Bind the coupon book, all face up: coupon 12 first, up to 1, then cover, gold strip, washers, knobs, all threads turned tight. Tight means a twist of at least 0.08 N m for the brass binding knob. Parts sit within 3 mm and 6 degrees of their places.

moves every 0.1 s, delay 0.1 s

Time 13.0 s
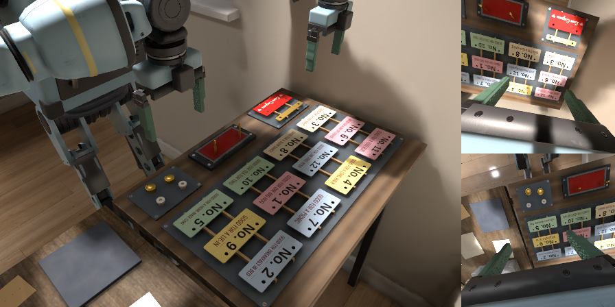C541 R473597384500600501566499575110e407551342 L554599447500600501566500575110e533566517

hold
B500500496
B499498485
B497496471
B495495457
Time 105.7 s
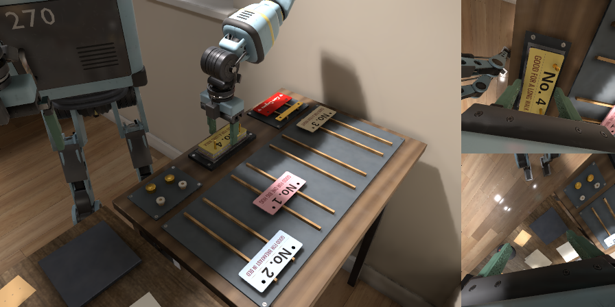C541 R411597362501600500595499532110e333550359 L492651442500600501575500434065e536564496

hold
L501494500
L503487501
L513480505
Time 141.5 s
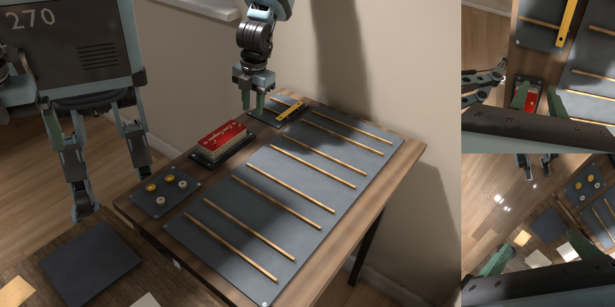C541 R411597362501600500595499532110e333551359 L517641461500600501575500434036e535528508

L541500530e492472505
L541500530e493478503
L540503530e495485500
L536508529e499494497
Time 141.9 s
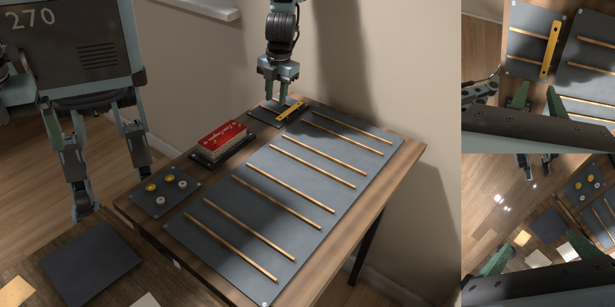C541 R411597362501600500595499532110e333551359 L534641475500600500575500434036e532518509

L529513522e502504498
L520518514
L509521508
L503515503
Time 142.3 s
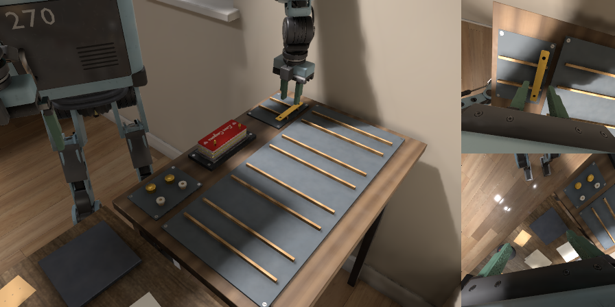C541 R411597362501600500595499532110e333551359 L543649482500600500575500434036e533522509

L501508500
L500503500
L500501500
hold
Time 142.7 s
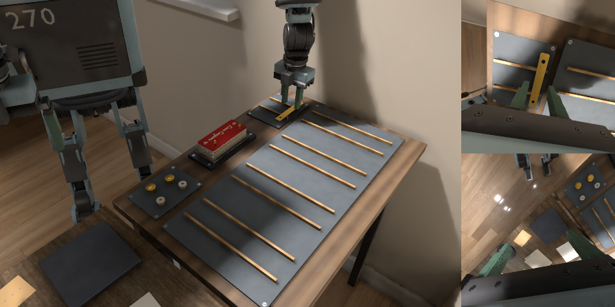C541 R411597362501600500595499532110e333550359 L544651482500600501575500434036e534524508

hold
hold
L499506500500500500492
L499513500
L500514500
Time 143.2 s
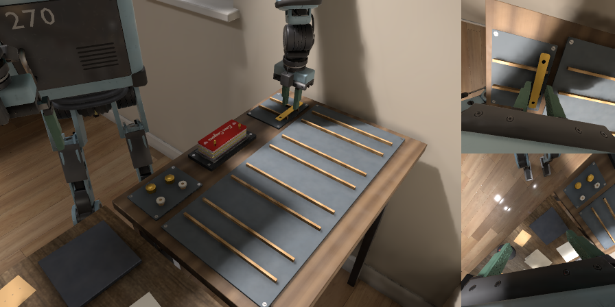C541 R411597362501600500595499532110e333550359 L543653482500600501575500434028e535527508

L500511500
L500506500
hold
hold
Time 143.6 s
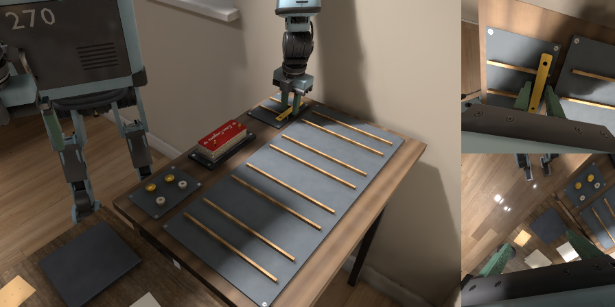C541 R411597362501600500595499532110e333550359 L543656482500600501575500434028e535530508

L500500500501500500483
hold
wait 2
L500499500
L500493500
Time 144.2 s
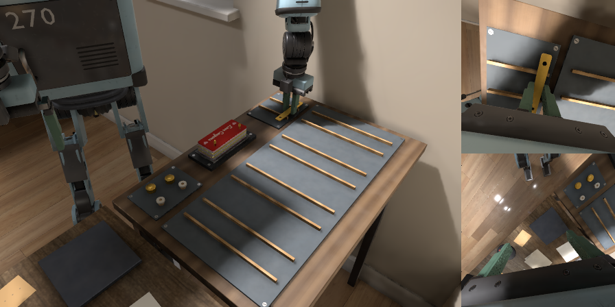C541 R411597362501600500595499532110e333551359 L543656482500600501575501434017e535530508

L500484499
L495471496
L488463490
L478468480
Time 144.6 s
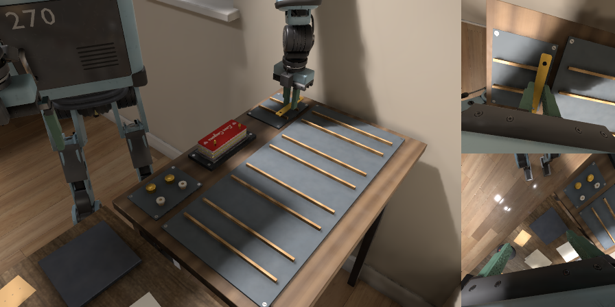C541 R411597362501600500595499532110e333550359 L542647481501600502575501434017e533520509

L468479472
L463490468
L461497466
L460501465
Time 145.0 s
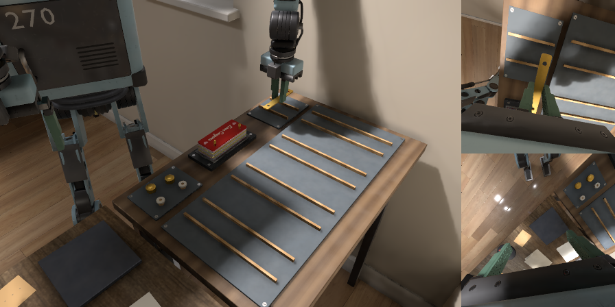C541 R411597362501600500595499532110e333551359 L528639468501600502575501434017e533521509

L461501465
L461500465499500500500
L461500466
L462500467
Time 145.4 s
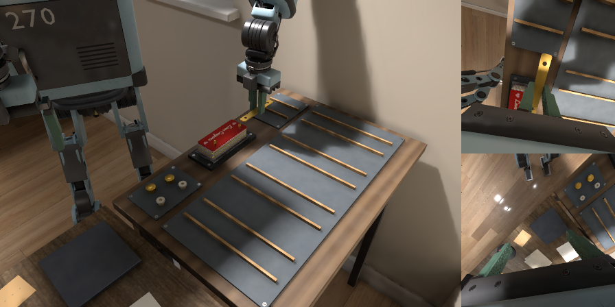C541 R411597362501600500595499532110e333550359 L512640453501600501575500434017e537538506

L464501469
L470503474
L477506480
L487507488
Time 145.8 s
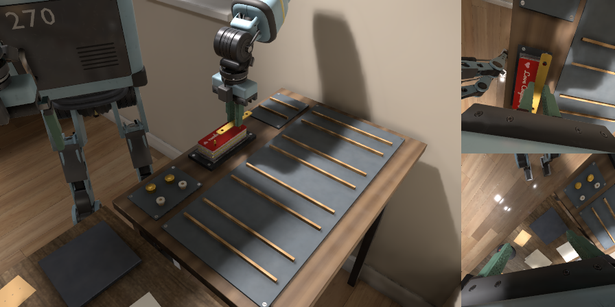C541 R411597362501600500595499532110e333550359 L498641441501600501575500434017e537559500

L494508495
hold
hold
hold
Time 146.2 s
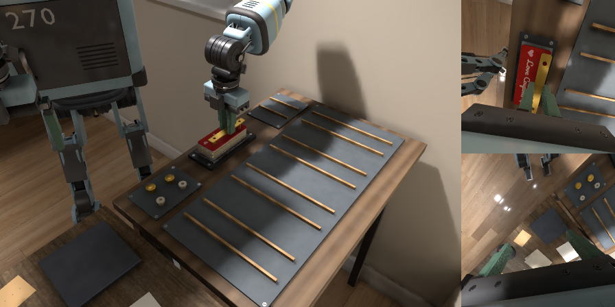C541 R411597362501600500595499532110e333550359 L495643439501600501575500434017e536563498

hold
L500501500
L500503500
L500504500
L500504500
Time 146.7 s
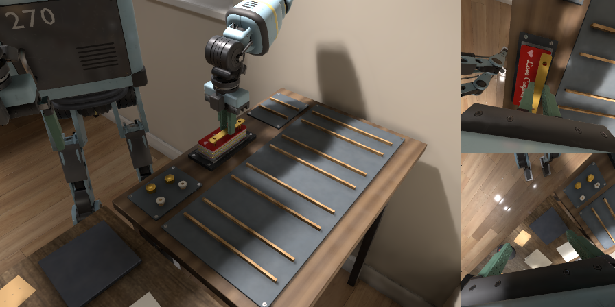C541 R411597362501600500595499532110e333551359 L495644439501600501575500434017e536564498

L500505500
L500505500e500501497
L500505500
L500504499
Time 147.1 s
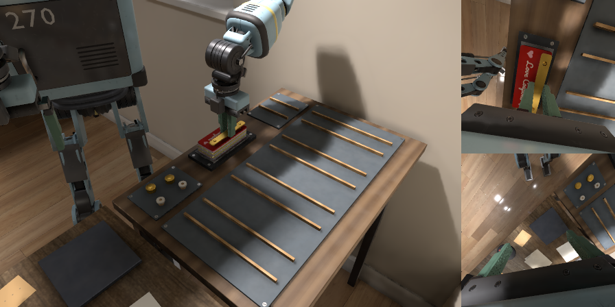C541 R411597362501600500595499532110e333551359 L495646439501600501575500434017e536564498

L500504500
L500505500
L500505500
hold
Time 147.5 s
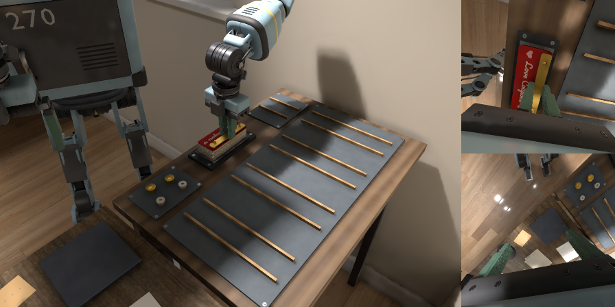C541 R411597362501600500595499532110e333551359 L495648439501600501575500434017e536565498

L500500500
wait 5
L500500500500500500510
L500500500500500500508
hold
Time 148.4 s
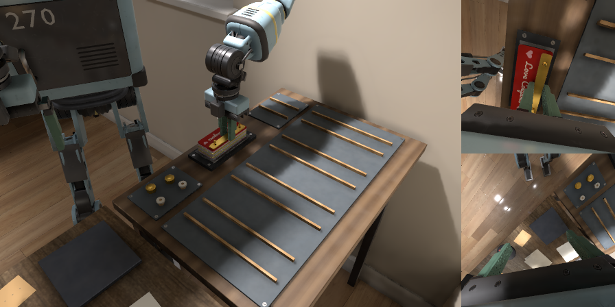C541 R411597362501600500595499532110e333551359 L495648439501600501575500434027e536565498

L499496499
L497489497
L491485487
L481485475500500500513
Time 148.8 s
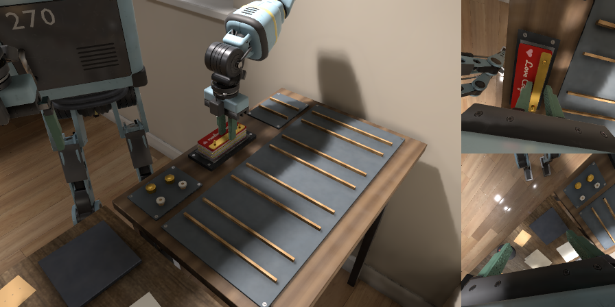C541 R411597362501600500595499532110e333551359 L494645438501600501575500434025e536566496

L473489465
L470495460
L469500458
L468501459
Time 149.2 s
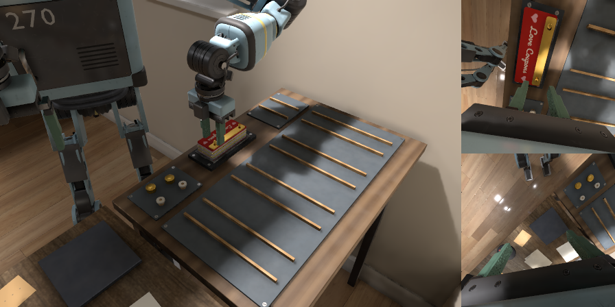C541 R411597362501600500595499532110e333551359 L483642423500600501575500434038e529584480

L469504461
L472507462500500500500
L477513470
L485518480
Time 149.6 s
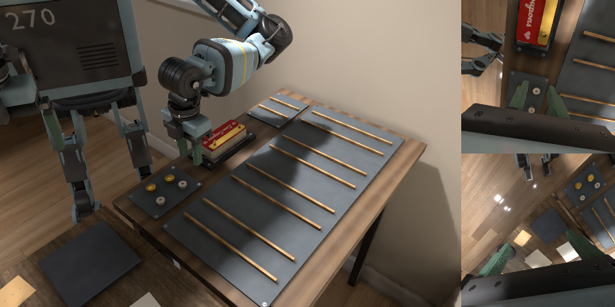C541 R411597362501600500595499532110e333551359 L470644406501600501575500434038e519595463

L492519490
L497514496
L500508500
hold
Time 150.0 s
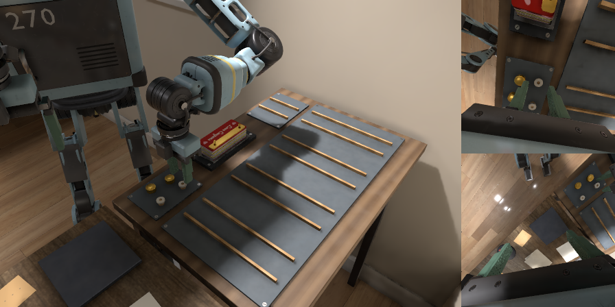C541 R411597362501600500595499532110e333551359 L467651402501600501575500434038e516598461

hold
hold
hold
L500506500500500500491
L500513500
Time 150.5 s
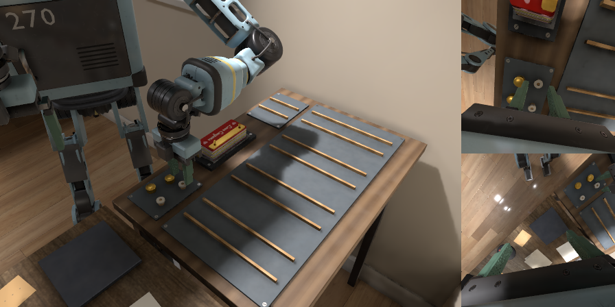C541 R411597362501600500595499532110e333551359 L468651402501600501575500434038e516598461

L500514500
L501511500
L501506500
L500502500
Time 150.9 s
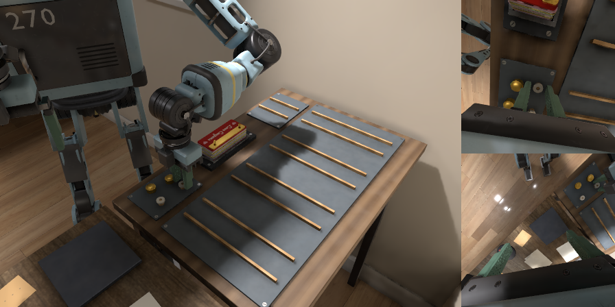C541 R411597362501600500595499532110e333551359 L468657402501600501575500434029e515599462

hold
L500500500500500500484
hold
hold
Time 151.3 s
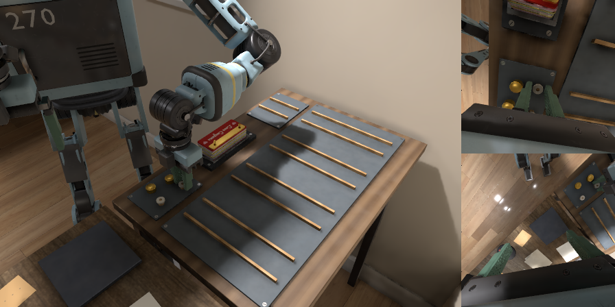C541 R411597362501600500595499532110e333551359 L468657402501600501575500434020e515599462

hold
L500496500
L500489500
L506481507
L515476519
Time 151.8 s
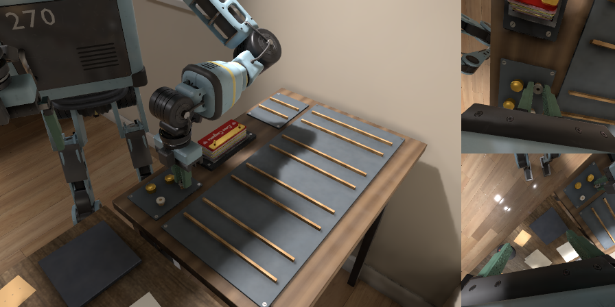C541 R411597362501600500595499532110e333551359 L468653402500600501575500434019e516598463

L523474530
L527475535
L529480538
L530488540
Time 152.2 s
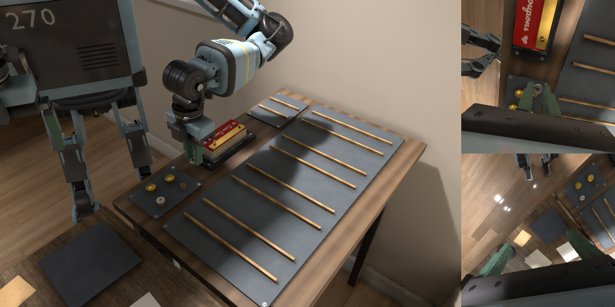C541 R411597362501600500595499532110e333551359 L478643415501600500575500434019e527587477

L532494541
L533498541
L532499541
L530499539
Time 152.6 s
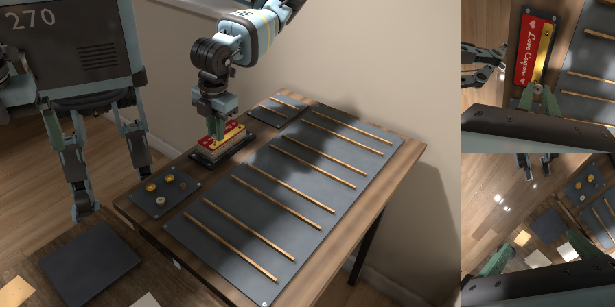C541 R411597362501600500595499532110e333551359 L492640433501600501575500434019e536566496

L527501535
L522504528
L515506519
L509507510
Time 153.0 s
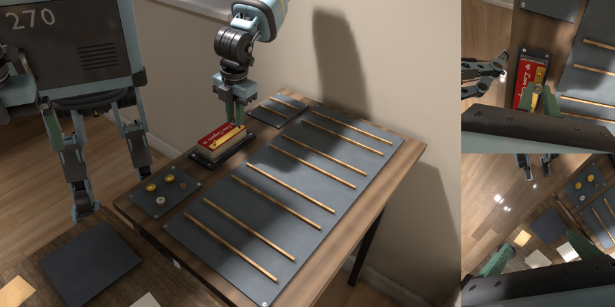C541 R411597362501600500595499532110e333551359 L502641447500600501575500434019e537548504

L504506504
L501503501
hold
hold
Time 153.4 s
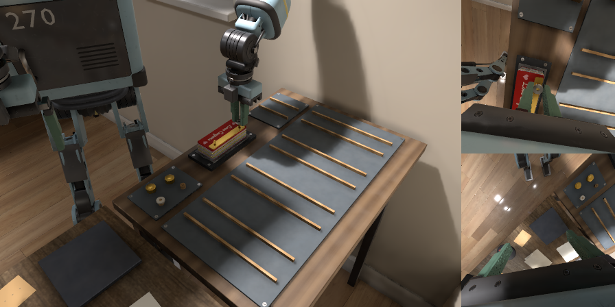C541 R411597362501600500595499532110e333551359 L503643448500600501575500434019e537547504

hold
L500502500
L500504500
L500505500
L500505500
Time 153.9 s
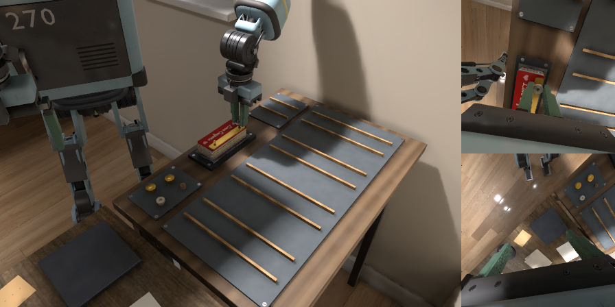C541 R411597362501600500595499532110e333551359 L503644448500600501575500434019e537549504

L500505500
L500500500
hold
hold
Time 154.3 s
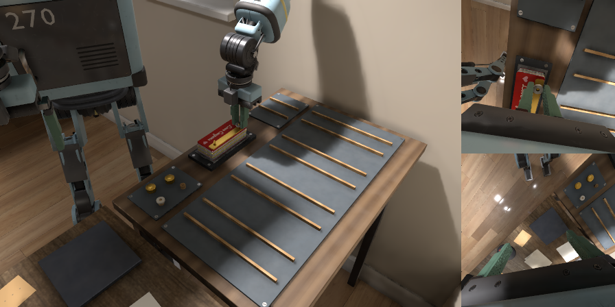C541 R411597362501600500595499532110e333551359 L504645448500600501575500434019e537549504

hold
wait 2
L500499500
L500498500
L501498500
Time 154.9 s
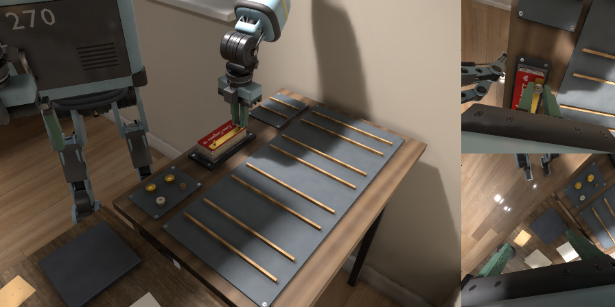C541 R411597362501600500595499532110e333551359 L503644448500600501575500434019e537548504

L501499501
L501501501
L500504501
L500505500
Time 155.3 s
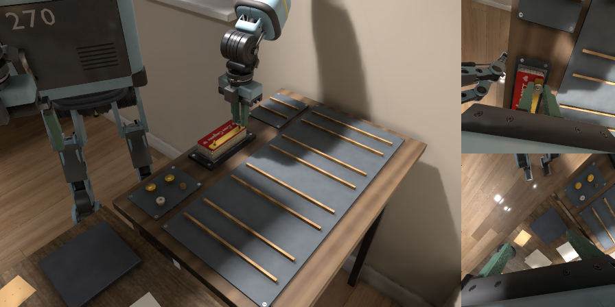C541 R411597362501600500595499532110e333551359 L504644449501600501575500434019e537548504

L500506500
L500506500
L500505500
L500500500
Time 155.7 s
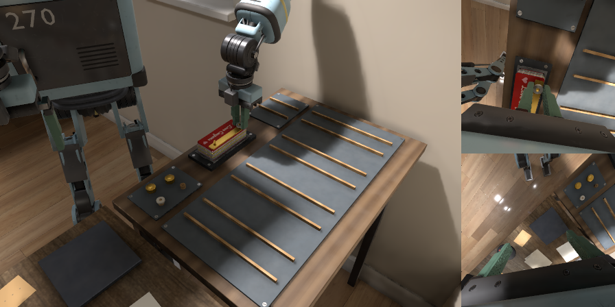C541 R411597362501600500595499532110e333551359 L504646449500600501575500434019e537550504

hold
hold
hold
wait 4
L500498500
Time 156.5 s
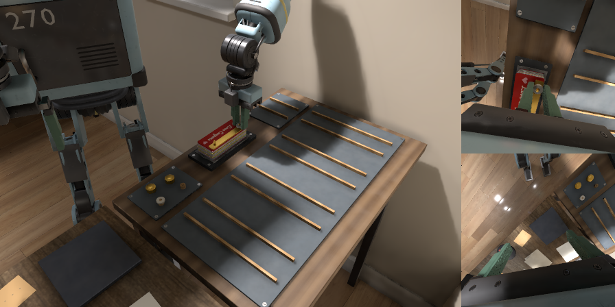C541 R411597362501600500595499532110e333551359 L504646449500600501575500434019e537550504

hold
L500499501
L500501501
L500503501
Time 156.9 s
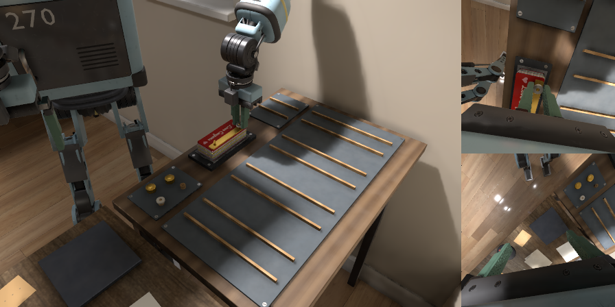C541 R411597362501600500595499532110e333551359 L504646449500600501575500434019e537549504

L501504500
L501504500
L500500500
hold
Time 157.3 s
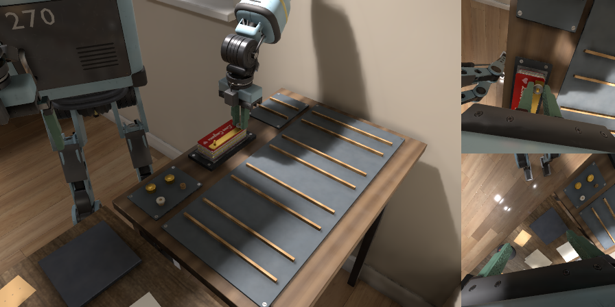C541 R411597362501600500595499532110e333551359 L504646449500600501575500434019e537550504

hold
hold
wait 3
L501499500
L501498500
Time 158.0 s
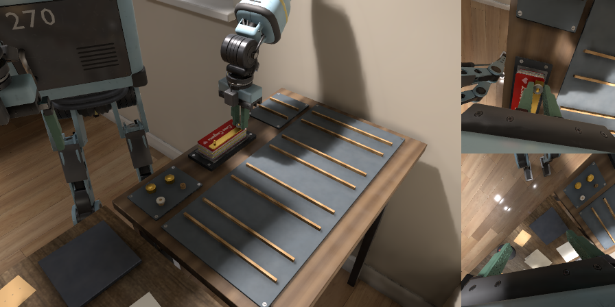C541 R411597362501600500595499532110e333551359 L504646449500600501575500434019e537549504

hold
L500500501
L500502501
L500503501
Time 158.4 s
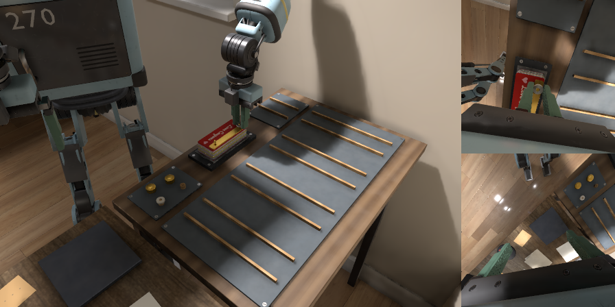C541 R411597362501600500595499532110e333551359 L504646449500600501575500434019e537549504

L500504500
L500500500
hold
hold
hold
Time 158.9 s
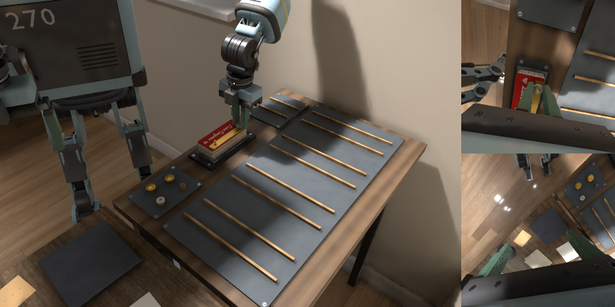C541 R411597362501600500595499532110e333551359 L504646449500600501575500434019e537549504

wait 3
L500499500
L500498500
L499498499
L498500498
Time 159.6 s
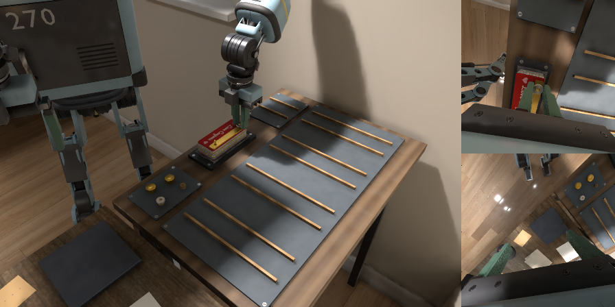C541 R411597362501600500595499532110e333551359 L504646449501600501575500434019e537549504

L498502498
L499503498
L500503499
L500500500
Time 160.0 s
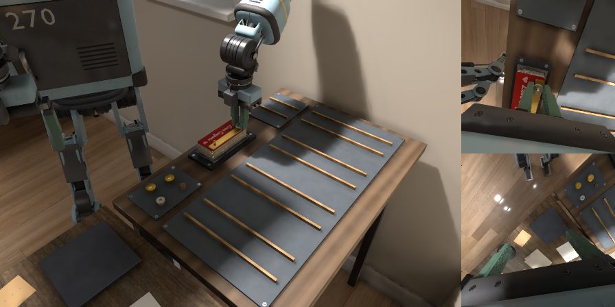C541 R411597362501600500595499532110e333551359 L503646448501600501575500434019e537551503

hold
hold
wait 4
L500499500
L500498500
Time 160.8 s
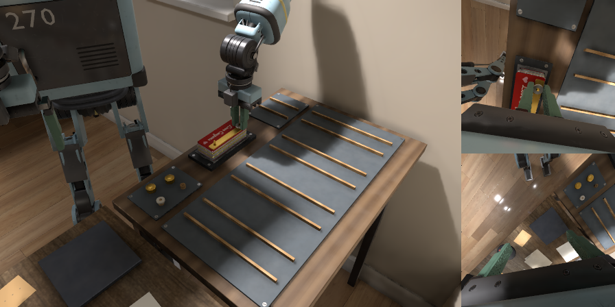C541 R411597362501600500595499532110e333551359 L503646448500600501575500434019e537550503

hold
L500500501
L500501501
L500503501
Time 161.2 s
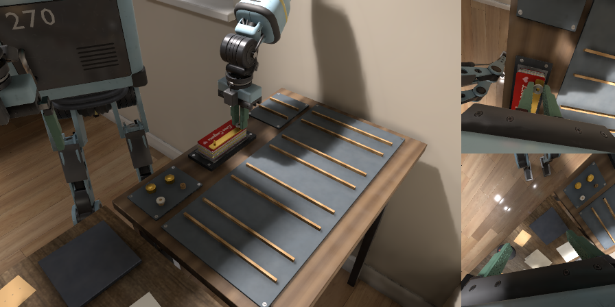C541 R411597362501600500595499532110e333551359 L503646449500600501575500434019e537550504

L500504500
L500504500
hold
hold
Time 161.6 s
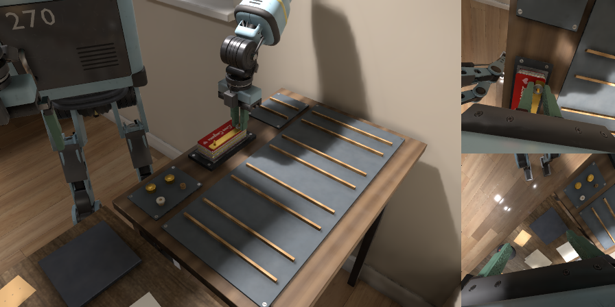C541 R411597362501600500595499532110e333551359 L503647449500600501575500434019e537551503

hold
L500500500500500500510
L500500500500500500508
hold
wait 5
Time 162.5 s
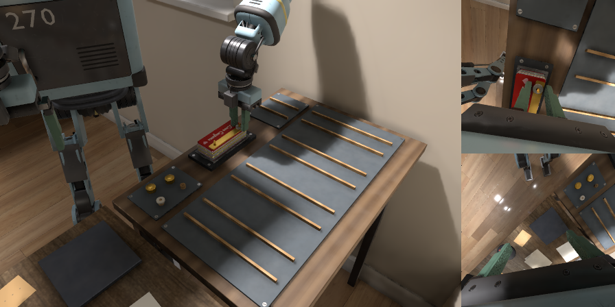C541 R411597362501600500595499532110e333551359 L503647449500600501575500434027e537551503

L499497498
L497491496
L491486489500500500511
L480486475
L470490464
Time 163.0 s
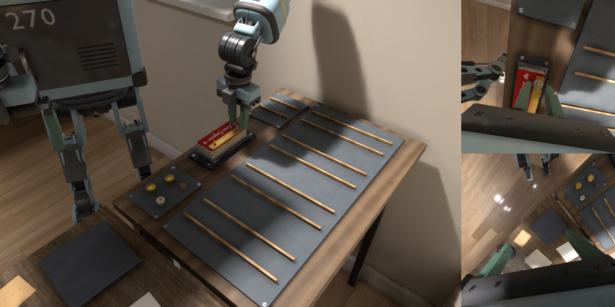C541 R411597362501600500595499532110e333551359 L501643445501600501575500434038e537556501

L467496458
L466499457
L465500456
L465501457
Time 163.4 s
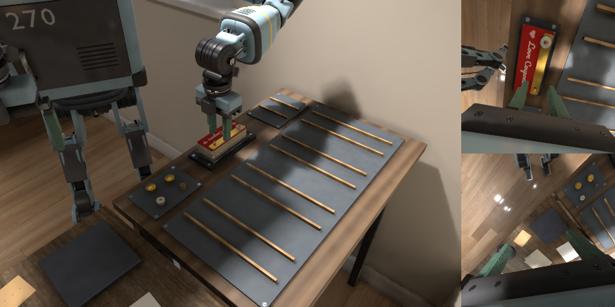C541 R411597362501600500595499532110e333551359 L486641427500600501575501434038e531582486

L465501457
L465500457
L465500457
L465502457
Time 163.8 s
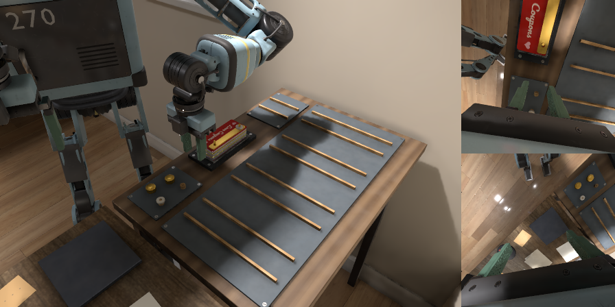C541 R411597362501600500595499532110e333551359 L472642409501600501575500434038e518596464

L466505458
L470510463
L478516473
L487519484
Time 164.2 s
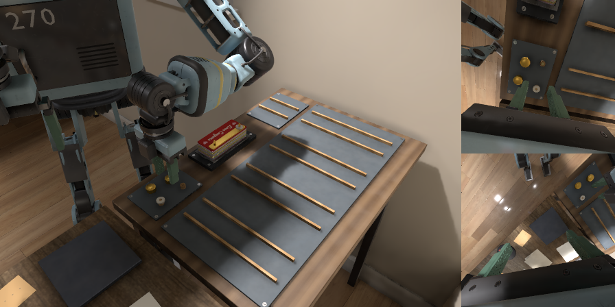C541 R411597362501600500595499532110e333551359 L458645392501600502575500434038e506601449

L495517493
L499511499
L500505500
hold
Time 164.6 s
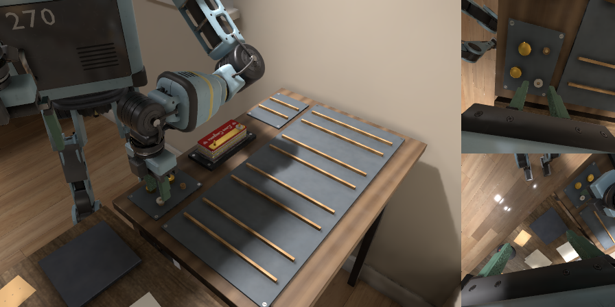C541 R411597362501600500595499532110e333551359 L456651389501600501575500434038e503603448

hold
hold
hold
L500507500500500500491
L500513499
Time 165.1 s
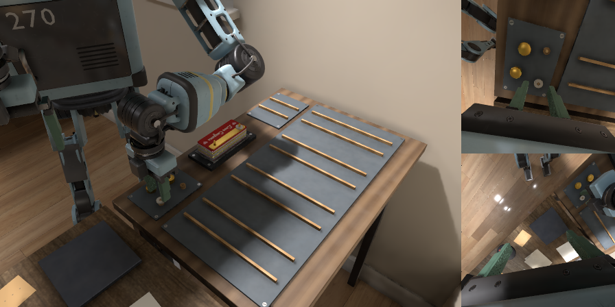C541 R411597362501600500595499532110e333551359 L456652389501600501575500434038e503603448

L500514499
L501511499
L500507500
hold
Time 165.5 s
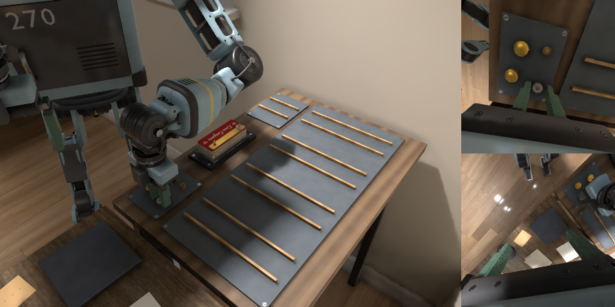C541 R411597362501600500595499532110e333551359 L456657389501600501575500434029e502604449

hold
L500500500500500500484
hold
hold
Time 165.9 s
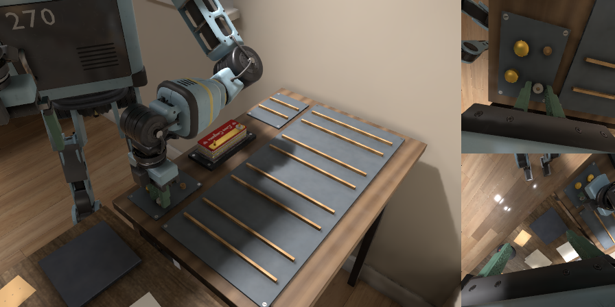C541 R411597362501600500595499532110e333551359 L456657389501600501575500433020e502604449

hold
L500498500
L501492501
L503485504
